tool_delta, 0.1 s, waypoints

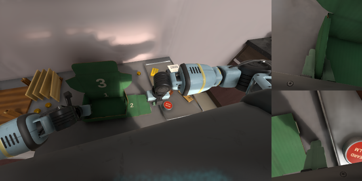R 110 542 279, 0 100 4, 99 0 13, 0. L -280 528 249, -8 80 59, 99 1 13, 9. Base. Head -14 56. Camera 1355, 0 82 57, 100 0 0

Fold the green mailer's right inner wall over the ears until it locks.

R501498504501500500500 L498499504501501500510 B499500500 E503499
